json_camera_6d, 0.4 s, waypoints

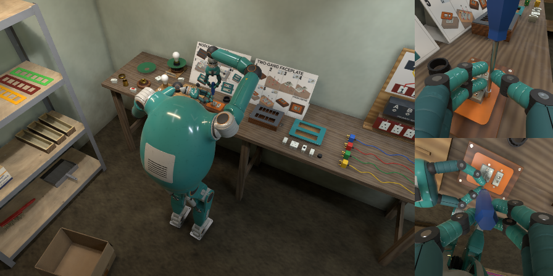R 34 -332 1856, 2 68 74, 100 2 -4, 12, tips 0 -15 144, 12 17 146, -12 12 146. L 25 -260 1957, 94 31 16, -12 73 -67, 3, tips 0 17 145, 12 -3 145, -12 -3 145. Base. Camera 2171, 0 -68 -73
{"right": {"position": [0.034, -0.332, 1.856], "rotation": [0.039, -0.736, 0.676, 0.999, 0.018, -0.038], "gripper": 0.012, "thumb": [0.000, -0.015, 0.144], "index": [0.012, 0.017, 0.146], "middle": [-0.012, 0.012, 0.146]}, "left": {"position": [0.025, -0.260, 1.957], "rotation": [0.326, -0.608, -0.724, -0.123, 0.732, -0.671], "gripper": 0.003, "thumb": [0.000, 0.017, 0.145], "index": [0.012, -0.003, 0.145], "middle": [-0.012, -0.003, 0.145]}, "base": [0.000, 0.000, 0.000]}

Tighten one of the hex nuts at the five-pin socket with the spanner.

{"right": {"position": [0.034, -0.330, 1.857], "rotation": [0.040, -0.734, 0.678, 0.999, 0.020, -0.038], "gripper": 0.000, "thumb": [0.000, 0.002, 0.137], "index": [0.012, -0.001, 0.138], "middle": [-0.012, 0.001, 0.141]}, "left": {"position": [0.027, -0.259, 1.956], "rotation": [0.321, -0.608, -0.726, -0.117, 0.735, -0.668], "gripper": 0.037, "thumb": [0.000, 0.031, 0.145], "index": [0.012, -0.029, 0.147], "middle": [-0.012, -0.028, 0.147]}, "base": [0.000, -0.001, 0.000]}
